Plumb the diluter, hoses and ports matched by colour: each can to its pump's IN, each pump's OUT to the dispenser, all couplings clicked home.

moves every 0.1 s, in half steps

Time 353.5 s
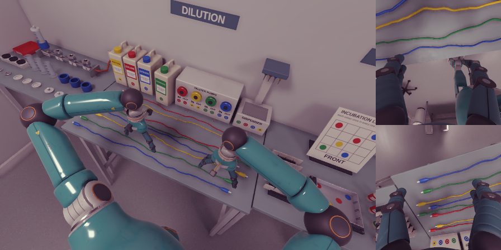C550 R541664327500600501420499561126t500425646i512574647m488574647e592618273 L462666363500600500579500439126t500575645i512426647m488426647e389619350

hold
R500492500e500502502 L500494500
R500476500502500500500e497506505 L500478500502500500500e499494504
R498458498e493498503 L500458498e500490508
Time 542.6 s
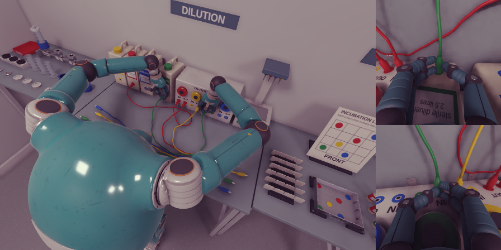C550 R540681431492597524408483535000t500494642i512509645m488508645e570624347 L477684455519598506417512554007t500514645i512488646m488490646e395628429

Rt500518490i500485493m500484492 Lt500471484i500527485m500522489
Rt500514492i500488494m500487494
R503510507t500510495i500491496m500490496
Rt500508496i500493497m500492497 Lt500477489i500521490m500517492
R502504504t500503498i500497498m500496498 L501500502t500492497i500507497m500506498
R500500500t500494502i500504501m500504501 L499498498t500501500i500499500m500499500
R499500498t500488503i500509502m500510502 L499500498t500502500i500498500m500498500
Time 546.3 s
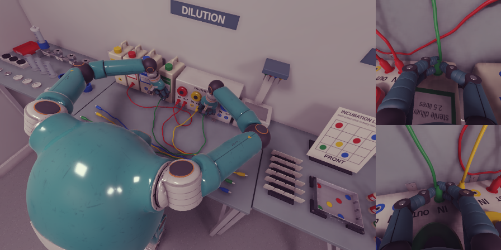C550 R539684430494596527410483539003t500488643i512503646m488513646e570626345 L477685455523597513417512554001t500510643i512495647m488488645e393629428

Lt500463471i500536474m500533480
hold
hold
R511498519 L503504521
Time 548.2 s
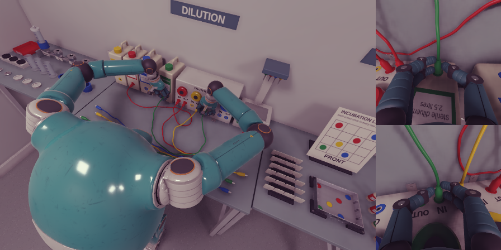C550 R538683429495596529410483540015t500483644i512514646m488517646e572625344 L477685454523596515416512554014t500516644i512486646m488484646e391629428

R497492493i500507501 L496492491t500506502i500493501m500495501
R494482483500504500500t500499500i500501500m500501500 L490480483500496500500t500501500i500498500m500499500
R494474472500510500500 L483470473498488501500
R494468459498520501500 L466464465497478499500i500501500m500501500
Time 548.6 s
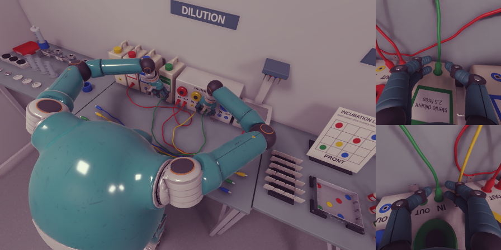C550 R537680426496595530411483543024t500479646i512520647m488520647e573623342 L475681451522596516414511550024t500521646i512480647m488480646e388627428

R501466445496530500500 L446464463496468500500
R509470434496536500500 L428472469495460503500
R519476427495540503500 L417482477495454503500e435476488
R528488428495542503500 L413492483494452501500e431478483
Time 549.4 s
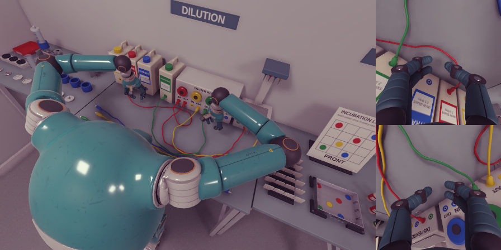C550 R547673397508597521449486585024t500479646i512520647m488519647e582616322 L441675442509598520401511488023t500521645i512480647m488480647e362620421

R534500436495542503500 L416500495495452503500
R534500436495542503500 L418502494494454501500
R534500436494542501500e507476448 L418500494494454501500
R537500437494542501500 L416500495495452503500
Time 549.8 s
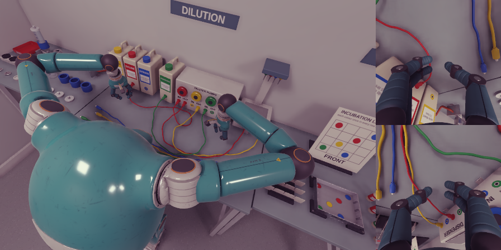C550 R554673383512598514479489597024t500479646i512520647m488519647e585612310 L423675441501598518412509454023t500521645i512480647m488480647e349615414

R536500435495540503500 L415500493496452502500
R537502432495540503500 L413502494496454502500
R537500432494542501500 L412500495496454502500
R538508430494542501500 L405506495495454503500
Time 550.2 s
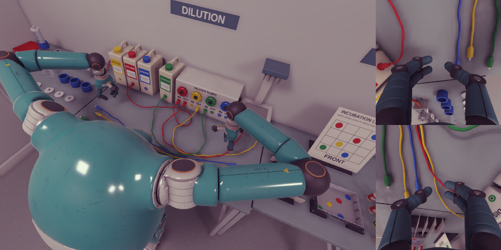C550 R562673368514599506510492599024t500479646i512520647m488519647e585607297 L404675439494599515434507426023t500521645i512480647m488480647e339607403

R539518431494540501500 L405514495494454501500
R532532441496532502500 L419530496496464500500
R524544456496522502500 L438544495498476501500
R513544476498512501500 L466546498499488503500
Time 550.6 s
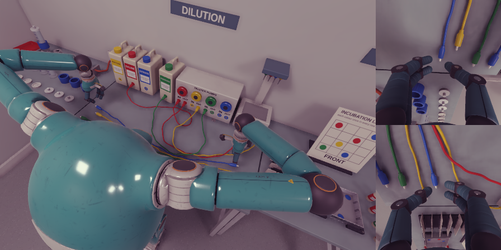C550 R569680355514599500533496594024t500479646i512520647m488519647e584604287 L387681438490599509456504410023t500521645i512480647m488480647e332601394

R506536493 L487540500
R502524499 L496526502500500500500
R500512500 L498514501
R499506498 L500506500
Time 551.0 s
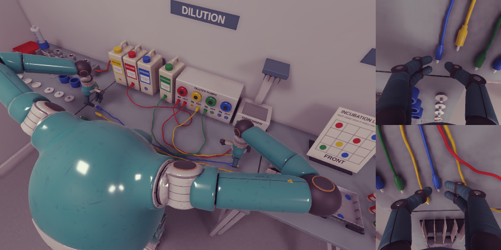C550 R570685354514599500535496593024t500479646i512520647m488519647e584606287 L385687438490599509458504410023t500521645i512480647m488480647e332603394

hold
hold
hold
R496502500500490500500 L507502497500506500500
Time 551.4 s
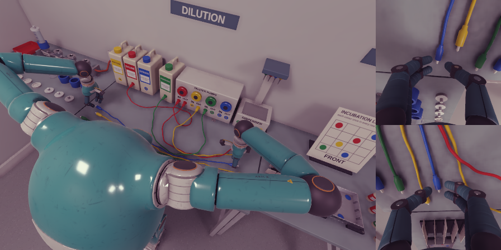C550 R570686354514599500534496594024t500479646i512520647m488519647e584606287 L385687438490599509457504410023t500521645i512480647m488480647e332603394

R493506499500480500500 L513504494500512500500
R495512498500476500500 L515508493500518500500
R497516499500478500500 L513512494500518500500
R498516501 L506518495500512500500
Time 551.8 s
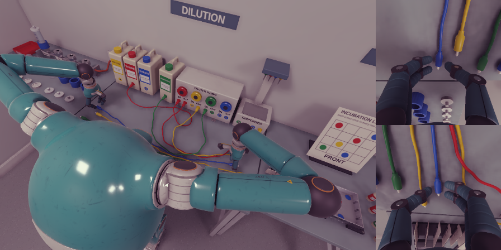C550 R569688354514599502519496598024t500479646i512520647m488519647e584606286 L388689436491599510447504416023t500521645i512480647m488480647e332604395

R500514500500496500500 L501520497500506500500
R500512500 L500518500
R500510500 L501512502
L500506500
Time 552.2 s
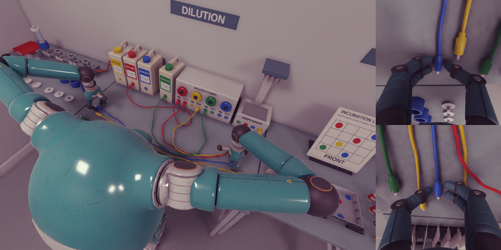C550 R569691354514599502518496598024t500479646i512520647m488519647e584608287 L388692436491599510445504416023t500521645i512480647m488480647e333606396

L500502500
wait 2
R500504500 L500504500
R500508500 L500508500
R500508500 L500508500
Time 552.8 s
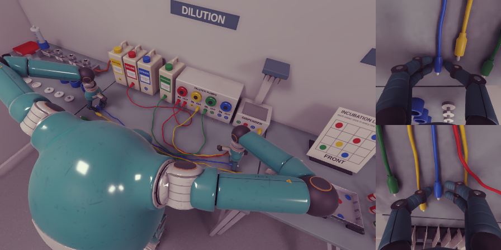C550 R569692354514599502518496598024t500479646i512520647m488519647e585608287 L388693436491599510445504416023t500521645i512480647m488480647e333607396

R500504500 L500504500
hold
R500502500
Lt500500501
hold
Rt500504500i500496500m500496500 Lt500497501i500504500m500504500
R502504499t500505500i500495500m500495500 L499506503t500495500i500505500m500505500
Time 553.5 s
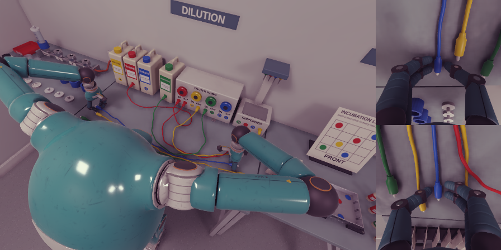C550 R569692354514599502518496598022t500480645i512519646m488519647e585608287 L388693436491599510445503416022t500520646i512481647m488481647e333607396

R503504501t500505500m500495500 L497506503t500495500i500505500m500505500
Rt500505500i500495500m500495500 L499506503t500495500i500505500m500505500
Rt500505500i500496500m500495500 Lt500495500i500505500m500505500
Rt500499500i500495500m500499500 Lt500501500i500501500m500505500
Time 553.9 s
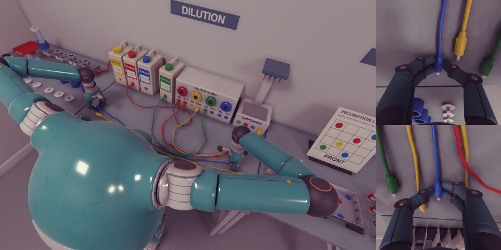C550 R569692354514599502518496598013t500484646i512515647m488514647e585608287 L387693436491599510445503416013t500516646i512486647m488486647e333607396

Rt500506498i500496499m500495498 Lt500488495i500509496m500509496
Rt500519491i500487494m500486493 Lt500477488i500518492m500517492
Rt500530483i500479490m500478489 Lt500468480i500524487m500523487
Rt500531481i500477488m500476488 Lt500469482i500524488
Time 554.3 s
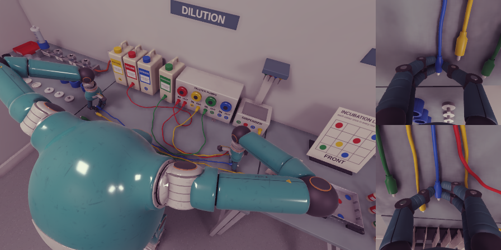C550 R569692354514599502518496598009t500486645i512513646m488512646e585608287 L387694436491599510445504416009t500514644i512488646m488489646e333607396

Ri500477489m500476488 Lm500523488
R500500500t500527484i500478489m500477489 L502500499
R500494500 L503494501
R500478504 L503478503
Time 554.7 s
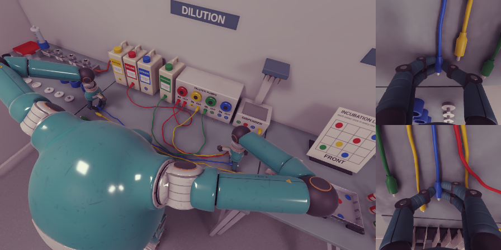C550 R569692354514599502518496598008t500487644i512513646m488512646e585608287 L388693436491599510445504416008t500513644i512488646m488489646e333607396

R502464508 L507462506
R502458514 L511458510
R503462521 L513462514
R503478516 L509478511
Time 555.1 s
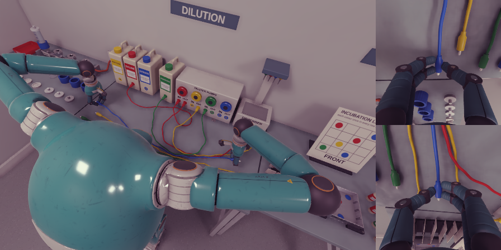C550 R569683357514599502518496598008t500487644i512513646m488512646e584606288 L390685438491599510445504416008t500513644i512488646m488489646e333605396

R501492506
L500500500
hold
R501498502 L501498502
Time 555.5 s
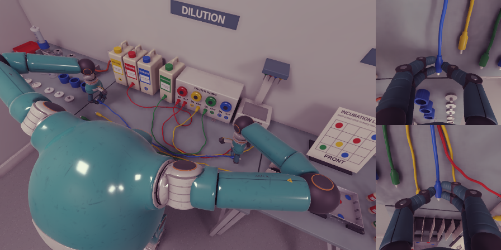C550 R569682358514599502518496598008t500487644i512513646m488512646e584606288 L390684439491599510445504416008t500513644i512488646m488489646e333605397

R507484515 L507484515
R513470529500496500500 L513468527500504500500e507496510
R517464543500484500500e502492523 L518462538502518499500
R522466554502468499500e502498532 L521466545501532497500
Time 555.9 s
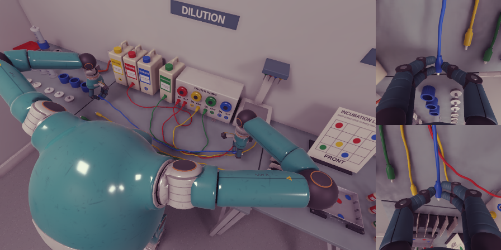C550 R572677363513599503513496599008t500487644i512513646m488512646e585605291 L393679444492599511441504420008t500513644i512488646m488489646e335605399

R525472563504458498500 L526472552503542497500
R521490570503454501500 L532488551502548499500
R512494574504452500500 L545494545504550498500
R497502570504452498500 L555500534504552498500
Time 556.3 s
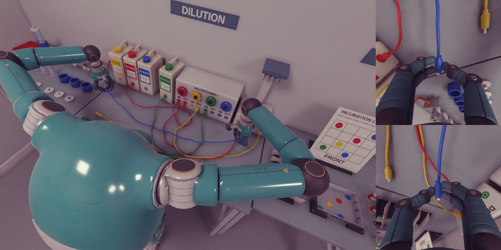C550 R576673378512599509480493598008t500487644i512513646m488512646e585608300 L400675455498599514417506444008t500513644i512488646m488489646e340609405

R481504564505452497500 L560502521504552498500
R470504558506450499500 L564504510503550497500
R464504552504452500500 L567504502503548497500
R461504549504452500500 L570504499504550498500
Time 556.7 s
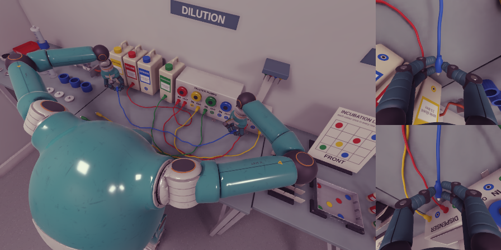C550 R570674391508598516446491584008t500487644i512513646m488512646e585613310 L414675458506599515403509479008t500513644i512488646m488489646e346614411

R456506547504452500500 L571504496504550498500e537516527
R454506548504452500500 L573506495503550497500e539516526
R455506550504452500500 L576506498503550497500e544520528
R457512551504452500500 L575514501501548497500e549524530
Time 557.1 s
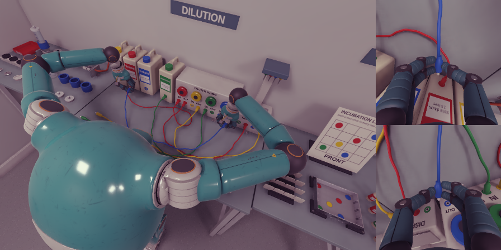C550 R560675402502598521420489559008t500487644i512513646m488512646e583616319 L430677457513598513402511517008t500513644i512488646m488489646e355619417

R467518553504460498500 L570518508503542497500
R477522550504470498500 L558522515503532497500
R489522543503484501500e484512538 L541524521502516499500
R502522532 L524526524
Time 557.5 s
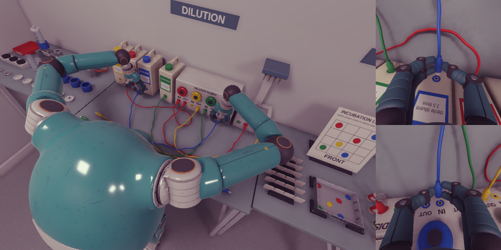C550 R555679412497597523409488539008t500487644i512513646m488512646e580620328 L443681460517598510409512540008t500513644i512488646m488489646e365624422

R506516522t500526486i500477489 L513518518500500500500
R504514509 L504512509
R502504504 L502504504
Lt500471484
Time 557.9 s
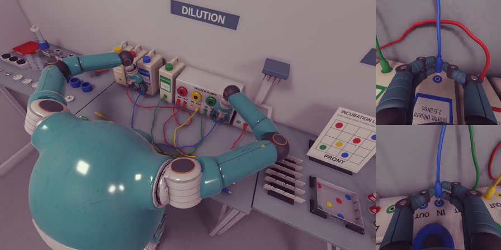C550 R556682416497597523409488539008t500487644i512513646m488512646e579622331 L445684463517598510409512540008t500513644i512488646m488489646e368625423

hold
hold
R504502505499498498500 L503500505
R506502508497496499500 L505500511
R505502511 L507502515500502500500
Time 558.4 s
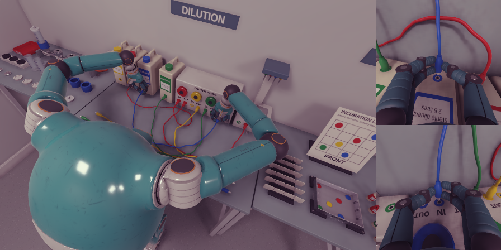C550 R557682417497597522408488538008t500487644i512513646m488512646e579622332 L445684464517598510409512540008t500513644i512488646m488489646e369626424

R506502513500498500500 L507502515
R505502511 L506502513
R504502509 L505502511
R502504508 L503506507
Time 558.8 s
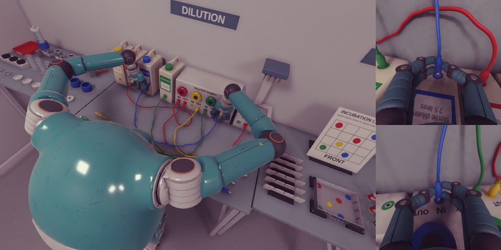C550 R557682419497597522408488537008t500487644i512513646m488512646e578623333 L447685467517598510409512541008t500513644i512488646m488489646e371626424

R502506508 L503506505
R503504505 L503504505
R502500504 L503500505
R502498504 L502496504
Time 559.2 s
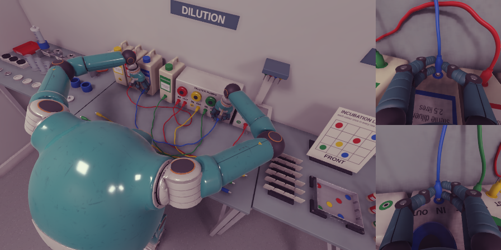C550 R558683420497597522408488537008t500487644i512513646m488512646e577623334 L447685468517598510409512540008t500513644i512488646m488489646e372627425

R503496505 L502496504
R503494507 L503496505
R505496511 L503496507
R506496513 L503498512
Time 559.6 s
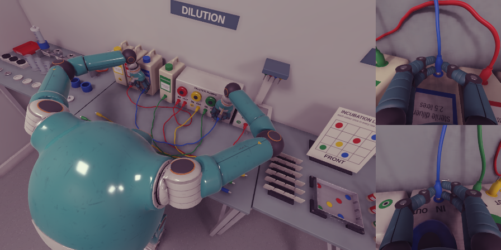C550 R558683420497598522408489537008t500487644i512513646m488512646e577623335 L447685468517598509409512540008t500513644i512487646m488489646e373627425

R507498515 L505498515
R508498516 L507498515
hold
L504500509
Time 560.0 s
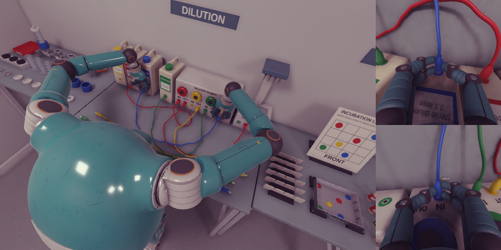C550 R558682421496598521408489537006t500488644i512512646m488511646e576623336 L448684469517598509409512540008t500513644i512487646m488489646e374627425

Lt500472484i500525487m500523488
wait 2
R503500505t500513494i500488495m500489495 L502500504t500485494i500513495m500512495
R500500500t500501500i500499500m500499500 L500500500t500499500i500501500m500501500
R500502500t500499500i500501500m500501500 L499502498t500501500i500499500m500499500
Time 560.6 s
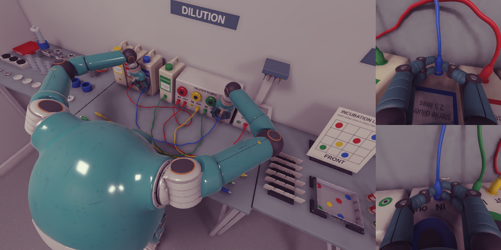C550 R558682421497597522408488537008t500487645i512513646m488512646e577623336 L448684469517598510409512541010t500515645i512487647m488488646e374627425

R499502498502502499500t500498500i500503500m500503500 L497502499504498498500t500502500i500497500m500497500
R497506495504504498500t500497500i500503500m500503500 L496506495507498497500t500502499
R496508491507504497500 L496508491511498495500
R496508491i500501500 L497506488509498496500m500499500
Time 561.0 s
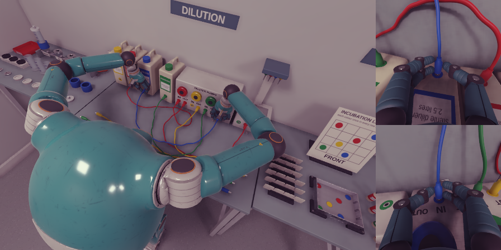C550 R558683420499597526409489539015t500484645i512516646m488515646e578623333 L447686468520597516409512540015t500517644i512484646m488485646e370627424

R497504495504502498500t500499499 L498504490507498497500t500499500
R499502498t500500499 Lt500499500
R499502498502502499500
R500500500m500500499
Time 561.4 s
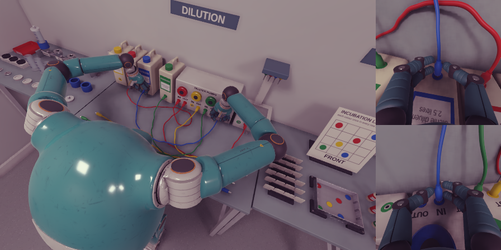C550 R557684419500596527409489540015t500483644i512516646m488516646e578623332 L447686467521596518409512540015t500517644i512484646m488484646e368627423

hold
Lm500501499
hold
Rt500501502i500496501m500497501 Lt500502501i500505500m500504500
R500500500499500503500 L502500499499500503500m500498501
Rt500502501i500496500 Lt500502501
